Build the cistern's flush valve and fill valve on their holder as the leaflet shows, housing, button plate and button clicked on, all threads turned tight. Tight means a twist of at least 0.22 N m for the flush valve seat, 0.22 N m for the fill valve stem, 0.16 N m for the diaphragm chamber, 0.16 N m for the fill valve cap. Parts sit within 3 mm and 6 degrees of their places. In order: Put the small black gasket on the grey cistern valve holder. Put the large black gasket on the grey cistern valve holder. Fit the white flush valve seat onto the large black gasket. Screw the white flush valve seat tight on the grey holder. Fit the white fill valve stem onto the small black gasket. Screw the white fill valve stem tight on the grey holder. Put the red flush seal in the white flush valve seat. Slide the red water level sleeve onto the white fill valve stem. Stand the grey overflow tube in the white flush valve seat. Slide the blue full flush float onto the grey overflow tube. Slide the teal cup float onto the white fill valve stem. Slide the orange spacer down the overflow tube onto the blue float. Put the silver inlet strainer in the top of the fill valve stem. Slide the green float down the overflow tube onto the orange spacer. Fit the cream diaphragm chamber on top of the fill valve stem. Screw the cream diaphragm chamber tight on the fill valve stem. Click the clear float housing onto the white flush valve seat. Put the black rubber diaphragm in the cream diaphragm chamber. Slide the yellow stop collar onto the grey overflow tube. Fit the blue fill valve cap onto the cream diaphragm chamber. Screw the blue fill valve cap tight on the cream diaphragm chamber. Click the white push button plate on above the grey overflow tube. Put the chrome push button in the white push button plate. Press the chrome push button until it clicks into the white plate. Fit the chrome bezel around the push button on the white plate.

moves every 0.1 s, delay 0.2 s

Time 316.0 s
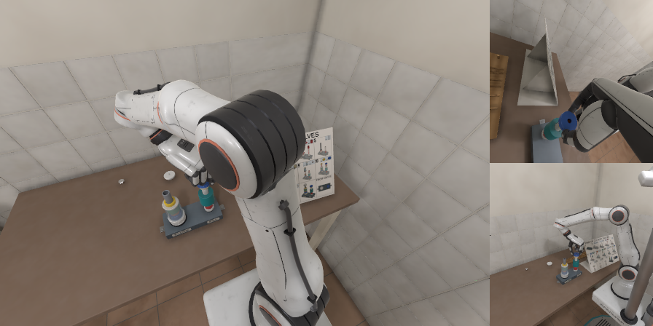C545 R465630358500600501596500471023t516535676i523597678m509563592r486560582l469559574e503537294

R501500499500499500500t512525494i502477494m500501498r499501498l500500499
hold
hold
Rt507515497i501486497
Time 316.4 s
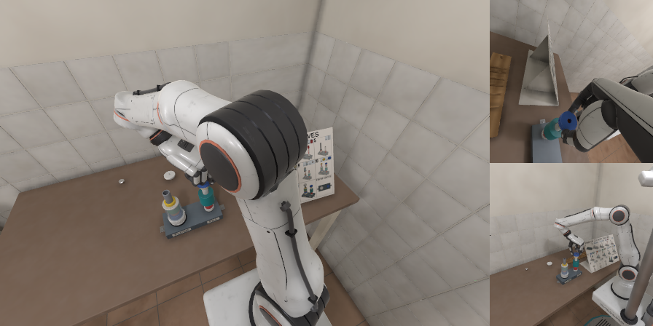C545 R465630358500600501597500475024t518535676i523597678m509564590r486561580l469559573e503536293

R501500500500500501500t501503500i500498500m500500501r500500501
Rt500499500i500501500
Rt500498500i500501500
Rt501498500i500501500
Rt501498500i500502500
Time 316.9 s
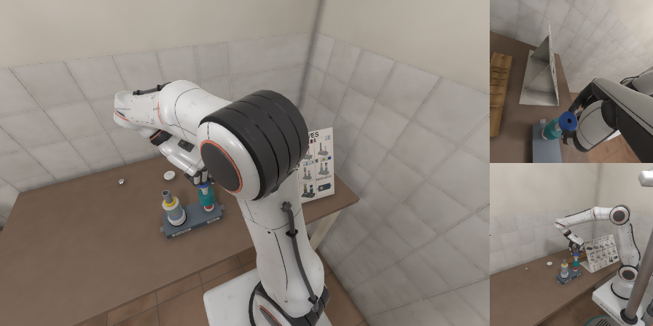C545 R465630358500600501597501476027t517533676i523599678m509564590r486561581l468559573e504536293

Rt502493500i500508500m500499504r500499502l501498503
Rt502493500i499510499m500498509l501497504
Rt503495500i499505500m500498510r500496506l502497505
Rm500500508r500499504l501499507
R500492500500498500500m500500506r500499503
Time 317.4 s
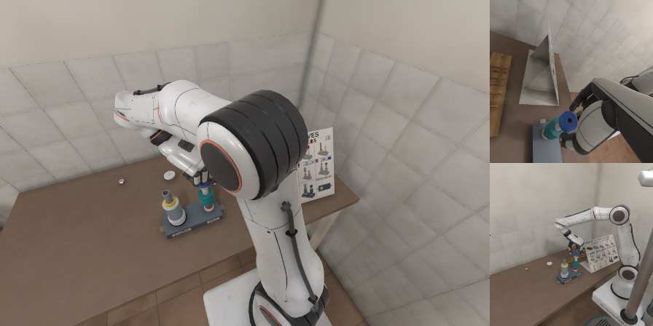C545 R465630358500600501597501475038t519526676i522608678m509562597r486560583l469556576e504536293

R498479502500493500500r500500503l500501504
R490474509500484500500t500499500i500501500l501500503
R477482521500471500500r500500503
R466494530500461499500r500500503
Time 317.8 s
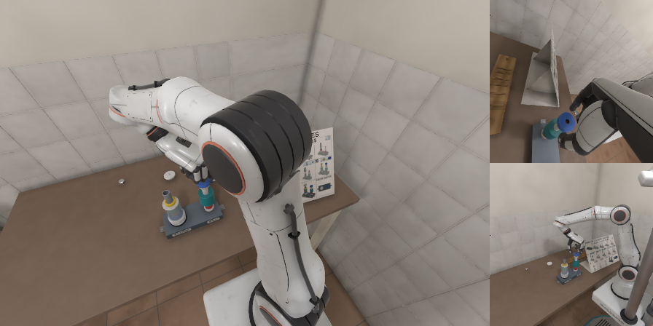C545 R464624359499600501599501483038t521525676i522608678m509562605r486558589l469556583e504536292

R461502535501458499500r500500503
R458507537501457500500m500500501
R458512537501457501500r500499502
R458516537501457502500
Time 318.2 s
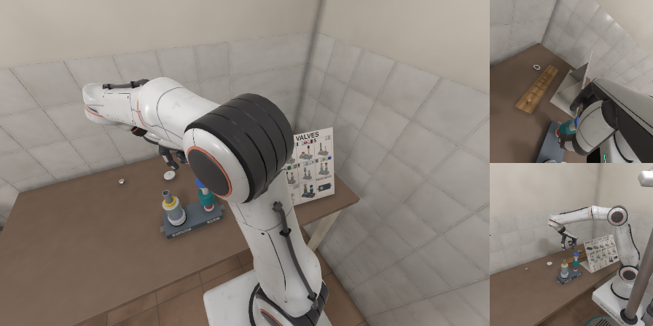C545 R449622372501600499592499538039t521525676i522609678m509562605r486558592l470555585e500537293

R458520537501457503500
R459525537502458503500
R460531534502459503500
R464537531502462503500
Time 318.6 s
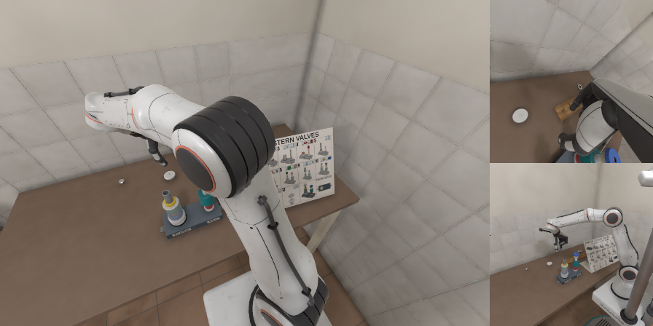C545 R430630388502600498551501586039t521525676i522609678m509562606r486557594l470555585e495540296

R469543528502465504500
R476548522502470504500
R484549515502478504500
R492544508502485504500
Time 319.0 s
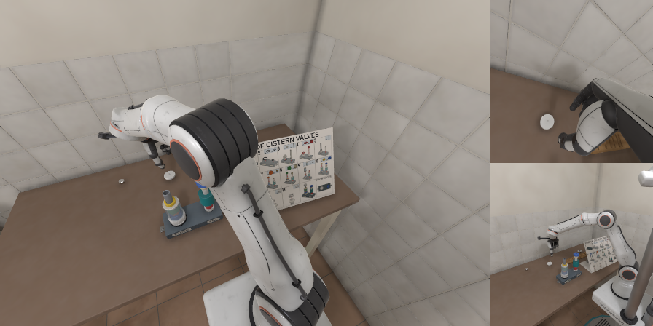C545 R414648401502600498498502600039t521525676i522609678m509562606r486557594l470555585e491545304

R498535503501492503500
R501524500501497502500
R501510500
R501502499
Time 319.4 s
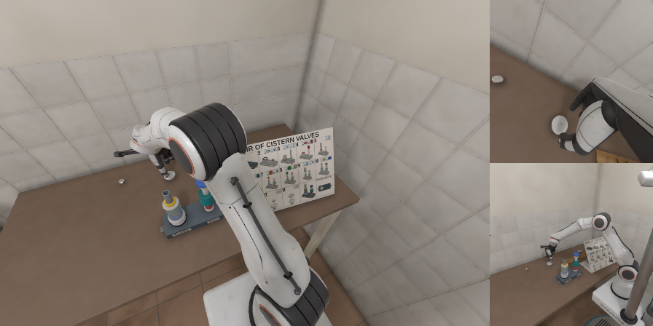C545 R411665405501600499479501598039t521525676i522609678m509562606r486557594l470555585e487550311

hold
hold
R501508500500500501500
R502516501
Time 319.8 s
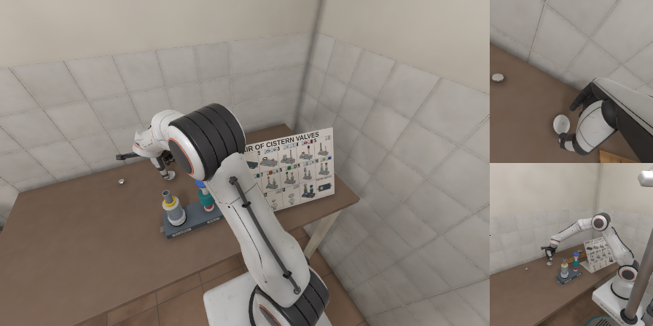C545 R411667405500600500478500598039t521525676i522609678m509562606r486557594l470555585e486550311

R502519501
R501514500t500503500i500497500
R501510499t500505500i500495500
R501507499t500505500i500495500
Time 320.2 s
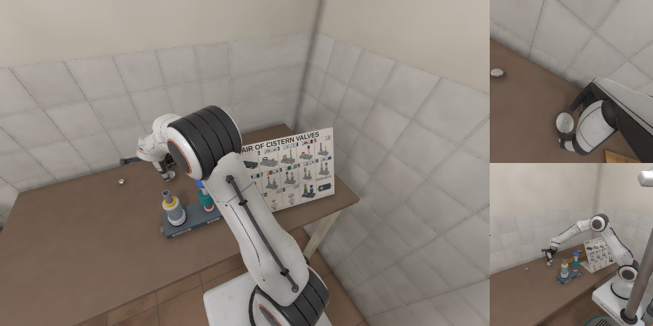C545 R411674405499600500478500598039t521525676i522609678m509562606r486557594l470555585e485552313

Rt500504500i500495500
Rt500504500i500495500
Ri499494500
Rt500499500i499498500
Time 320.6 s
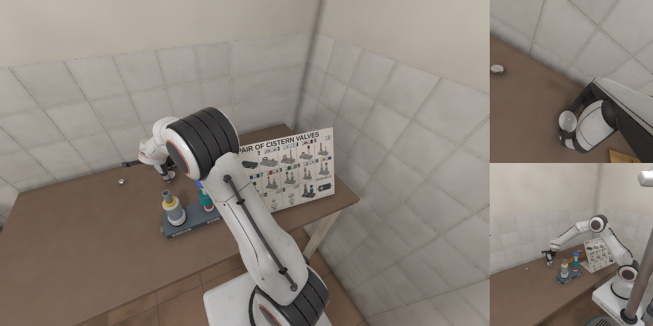C545 R411676405499600500478500598030t521530676i522603678m509562606r486557594l470555585e484554314

Rt501508499i501490498m500500498r500501498l500500499
Rt502520496i503481495m500499495r500500496l501500496
R501497499t502528493i503474492r500500496
R502483499i503475493m500500495r500500496l501501496
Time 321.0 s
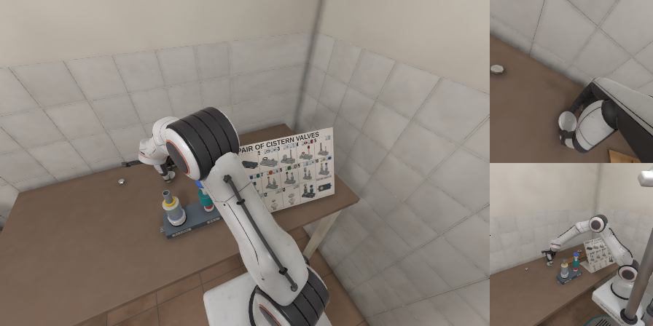C545 R411676405499600500478500598028t521531676i522599678m509562604r486557593l470555584e484554314

R502465497t502528493i503474493m500500495r500500496l501501496
R506450489i504474493m500500496r500501496
R510444479m500500496r500501496l500501497
R514444469m500500496r500501496l500501497
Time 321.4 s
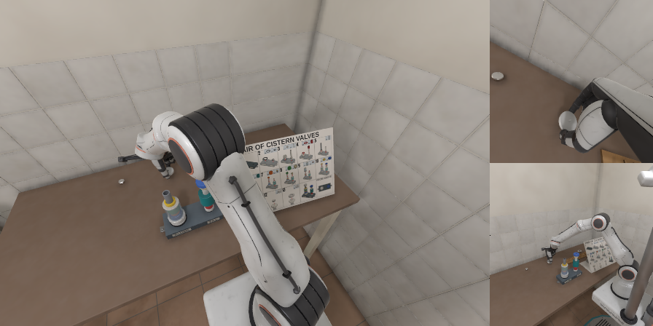C545 R411667404499600500478500598026t521533676i521598678m509561597r486557587l470556578e486551312

R517448462m500500496r499501496l500501497
R520454457m500501496r499501497l500501497
R521456453
R523460450m500502498r500502498l500501498
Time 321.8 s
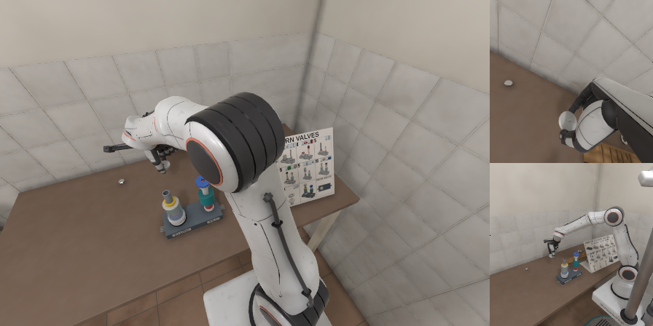C545 R417644390498600501478498598026t521533676i521598678m509561592r486558582l470558574e498539298

R523464449
R524467447
R524471446m500501499r499502499
R524477448
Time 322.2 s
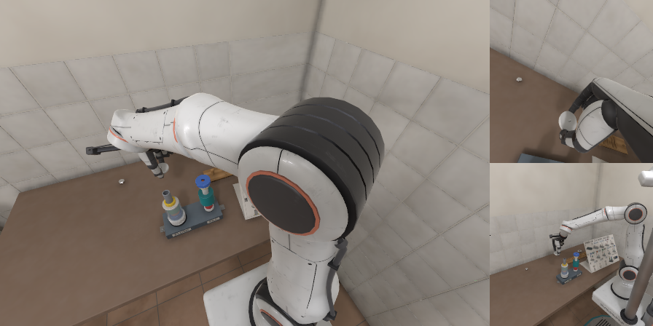C545 R426627369498600502478498598027t521533676i521598678m509564590r486560580l469559572e516532280

R521486454
R515501468497500499500
R508513483
R503512494
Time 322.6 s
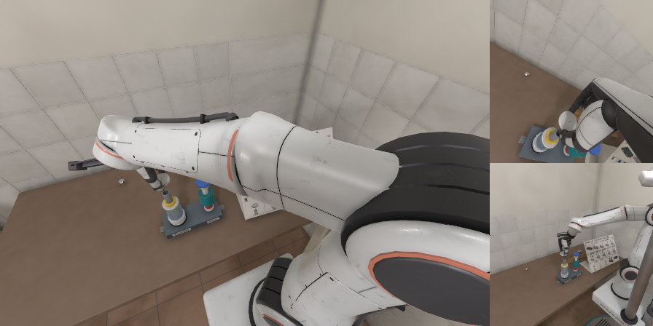C545 R435619349498600502478498598027t521533676i521598678m509564589r485561579l469559572e534532268

hold
R501500500
hold
hold
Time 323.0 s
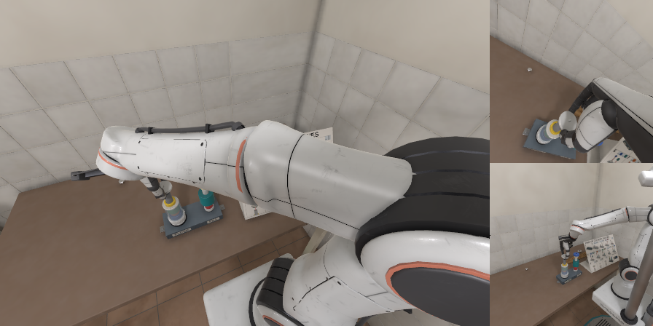C545 R437623346498600500478500598027t521533676i521598678m509564589r485561579l469559572e537532267

R501502500
R501504500499500501500
R501505500
R501505500
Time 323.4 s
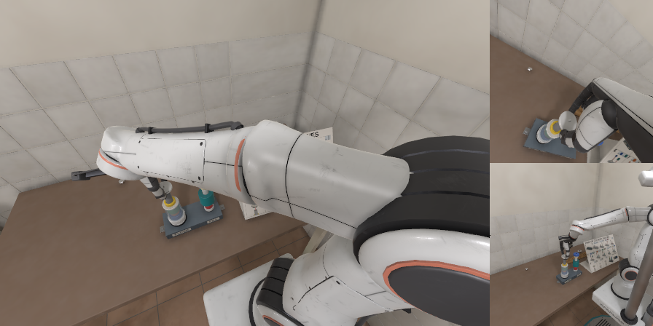C545 R437624346499600499478501598027t521533676i521598678m509564589r485561579l469559572e536532267

R501506500
R501506500
R501505500
R501505500
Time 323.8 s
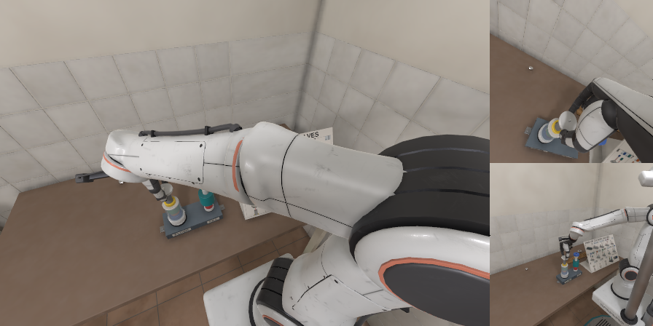C545 R436626346498600498478501598027t521533676i521598678m509564589r485561579l469559572e536532267

R501505500
R501504500
hold
R501499500
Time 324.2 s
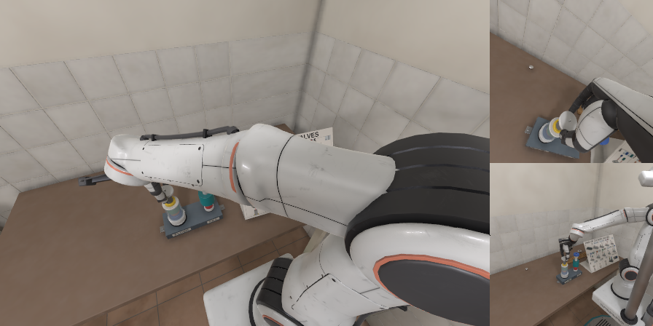C545 R436629346498600498478501598027t521533676i521598678m509564589r485561579l469559572e535532267

hold
hold
hold
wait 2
R501503500
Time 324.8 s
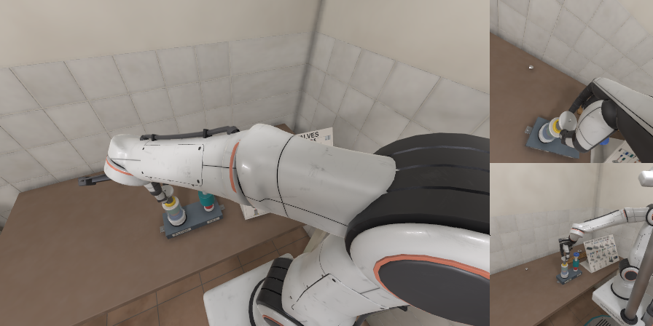C545 R436628346498600498478501598027t521533676i521598678m509564589r485561579l469559572e535532267

R501505500
R502507500
R502508500
Rt501528493
hold
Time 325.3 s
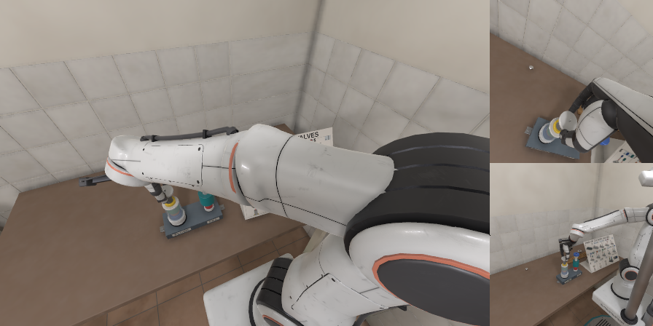C545 R436629346497600499478501598027t521533676i521598678m509564589r485561579l469559572e535532268

R502507500
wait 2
R502505500t501514497i502487497
R502503500t501500500i500499500
R501501500t500499500i500501500
R501499500t500499500i500501500
Rt500499500i500502500
Rt500498500i500502500
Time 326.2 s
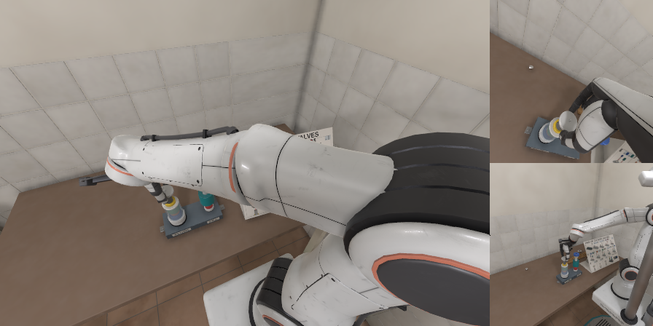C545 R436629346498600498479501598030t521531676i521600678m509564589r485561579l469559572e535532267

Rt500493500i500507500m500498506r500498505l501498505
R501499500t500494500m500497510l500498505
Rm500497511r500497509l501498508
Rm500500509r500500506
R501495500500499500500m499501506r500501505l501499506
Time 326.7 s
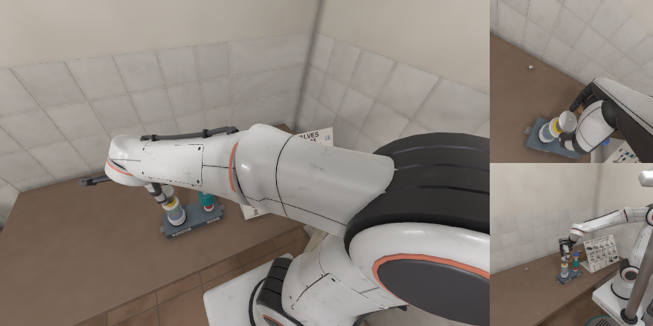C545 R436629346498600498478501598038t521525676i521607678m509562595r485559584l469557576e535532267

R501486500500497500500r500500503
R501479500500493500500m500500502
R501480500499484500500r500499502l501500501
R501485500499477500500r500499502
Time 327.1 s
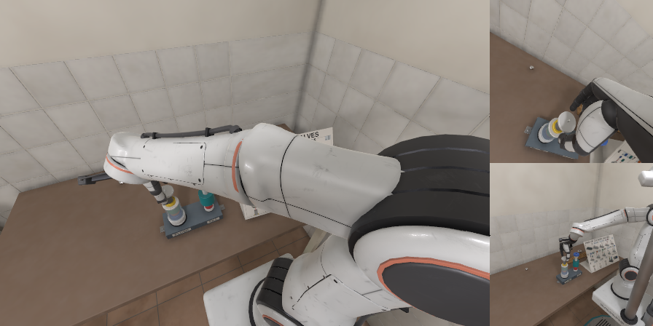C545 R437626346498600498476501597040t521524676i521608678m509562604r486559591l469556583e536532267

R502487501500476501500
R501488501500480501500
R501492501500487501500
R501496501500494501500
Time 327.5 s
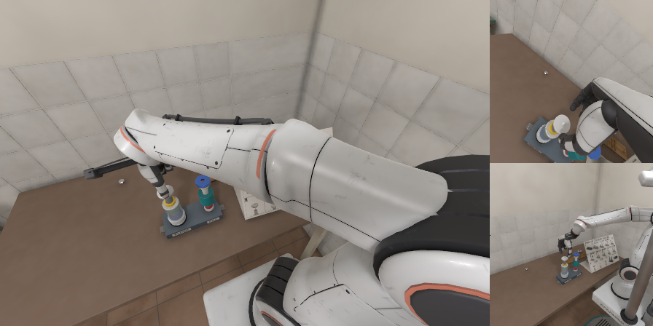C545 R437619346499600497449502586040t521524676i521608678m509562605r486557593l470556584e540533262

hold
R501500500
hold
hold
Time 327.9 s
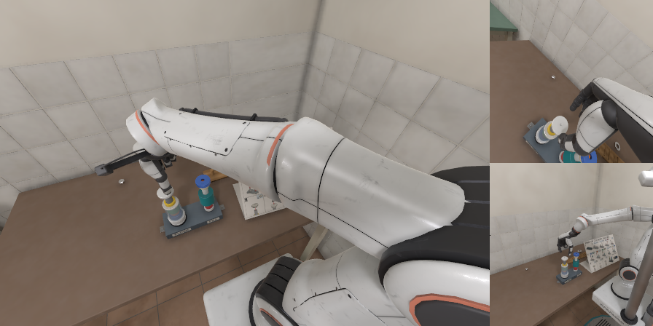C545 R437617346499600497439501579040t521524676i521608678m509562605r486557593l470556584e540533261

Ri500501500
Rt500495501i499507501
Rt500483502i499519502
Rt501473501i500531500
Rt501472499i501529497
Rt500478497i501518496
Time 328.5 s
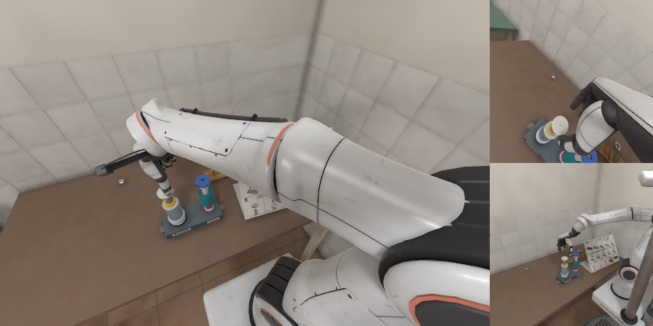C545 R436617346499600497439501579052t521517678i520618679m509562605r486557593l470556584e540533261

hold
hold
hold
hold
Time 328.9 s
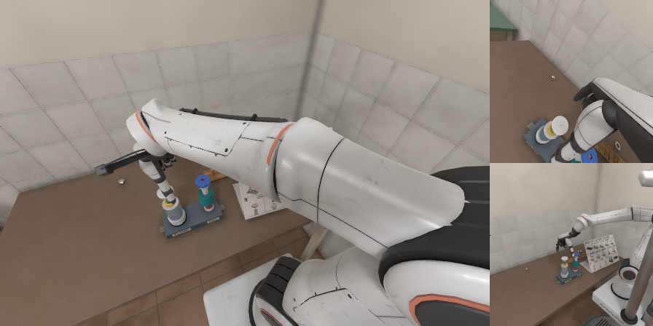C545 R436617346499600497439501579098t521486676i521648676m509562605r486557593l470556584e540533261

hold
R501492500
R499485501t500502501i500490502
R492487506500499500500t500507501i500485502
R483495512500498500500t500512501i500484501
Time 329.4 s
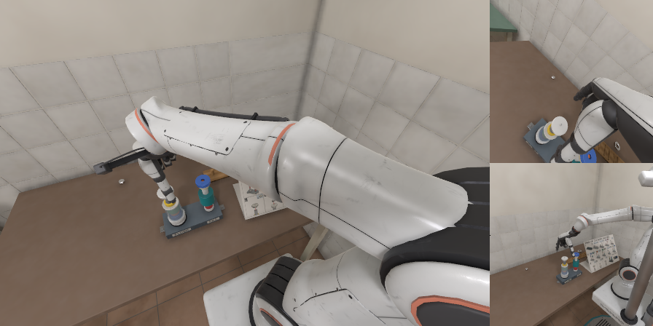C545 R436615346498600497439501579099t521485675i521648676m509562605r486557593l470556584e540533261

R475502517500497500500t500513501i500488500
R472506519500497500500i500488500
R471509519500497500500i500487500
R471511519501497501500t500503498i500488500
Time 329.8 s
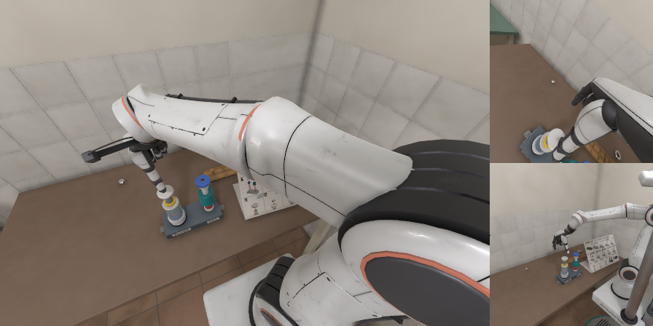C545 R428614351499600497436502577074t521500679i521627678m509562605r486557593l470556584e534532266

R472512518501497501500t500509499i500488491
R473512518501498501500t500511500i501488484
R473513519501498502500t500512500i502489481
R473514519501498502500t500512499i502490488
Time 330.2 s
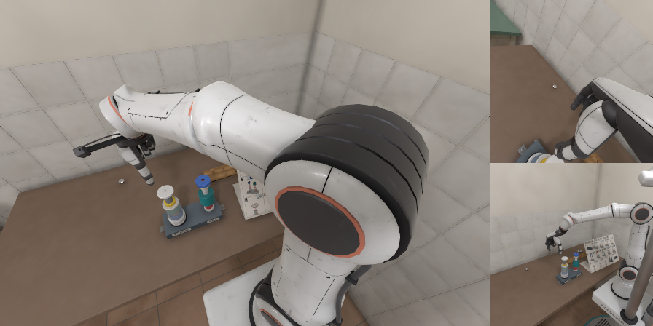C545 R415618359500600497433502574057t521507677i521609672m509562605r486557593l470556584e521531276

R473514519501498501500t500511495i501491495
R473514518501498501500t500510490i500497499
R474515517501498502500t501511483i500497500
R474516518501498502500t502511483
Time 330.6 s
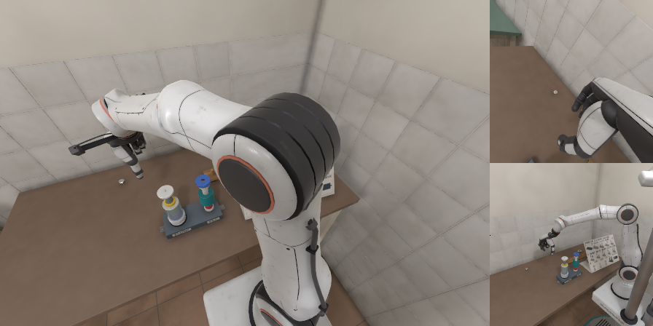C545 R403625367501600497430503572035t522522673i524596657m509562605r486557593l470556584e509534286

R474516518501498501500t502509489
R474516518501497501500t500502500i500498499
R475517517t499501503i501493497m500500497r500500498l500500498
R476518517501498502500t500499499i500501500m499500500r500500501l500500501
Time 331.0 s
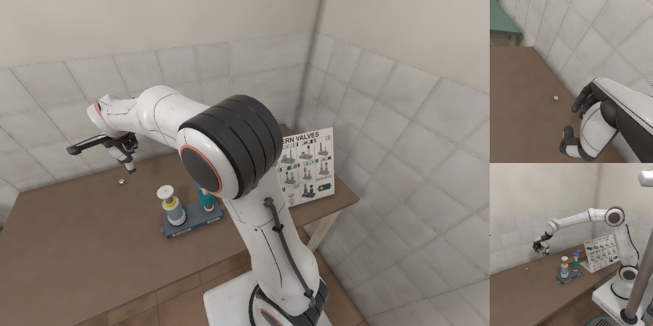C545 R391632375501600497428503569021t524536655i524594657m509562605r486557593l470556584e497539295

R475519516502498502500t501500497i500502501m500500501r500500501l500500501
R476519516502498502500t501501497
R477519515501498502500t501504499i500499500
R477521516501498501500i499500500
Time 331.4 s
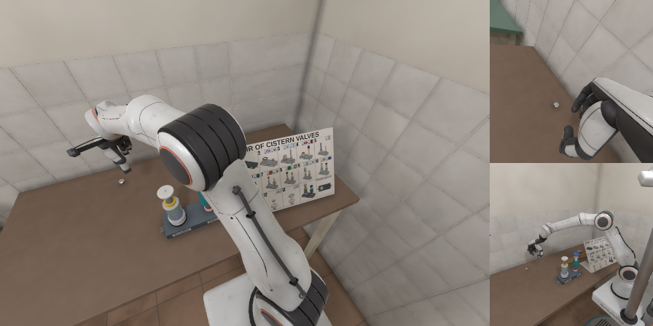C545 R379641382501600498425502566021t524535655i525594656m509562605r486557594l470556585e487546303

R478522516501498501500
R478523515501498502500i500501500
R480524514501498502500
R481525513
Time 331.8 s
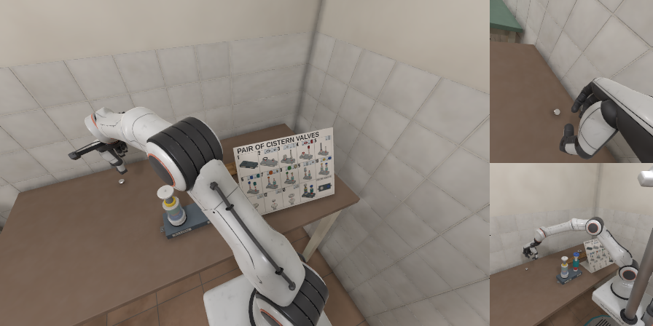C545 R369650389501600498423502564017t524539655i524594656m509562605r486557594l470556585e477557311

R482526511501499501500
R484527510501498501500
R488527508
R493525506501499502500
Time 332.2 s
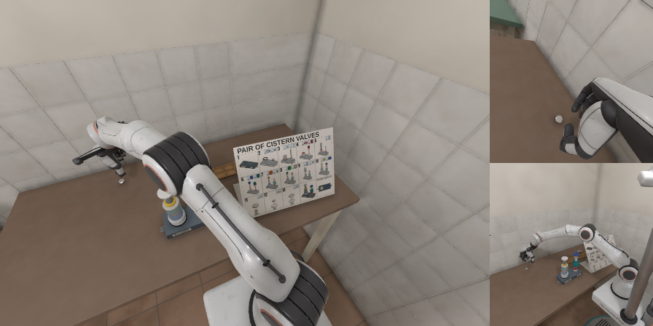C545 R360662394501600498421502562017t524539655i524594656m509562605r486557594l470556585e469569317

R496521503
R498519502
R500516501501500501500
R501512500
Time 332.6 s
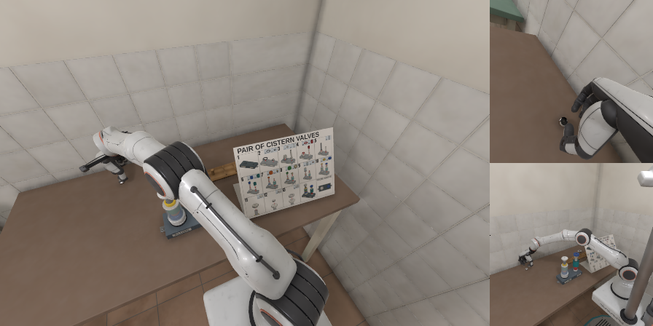C545 R357673397500600498420501560017t524539655i524594656m509562605r486557594l470556585e464578321

R501506499
hold
hold
hold
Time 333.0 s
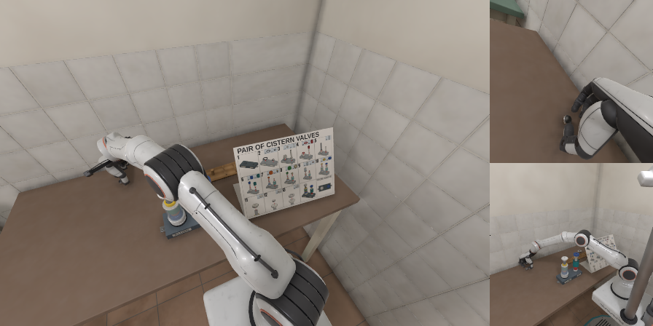C545 R356678397500600499420501561017t524539655i524594656m509562605r486557594l470556585e463580321

hold
hold
hold
R502498499
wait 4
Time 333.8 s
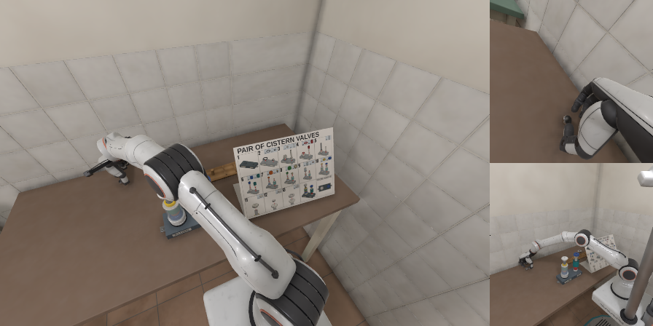C545 R356678397500600499420500561017t524539655i524594656m509562605r486557594l470556585e464580321

R501501500
R501503500
R501505500
R501504500
R501504499
R502504499
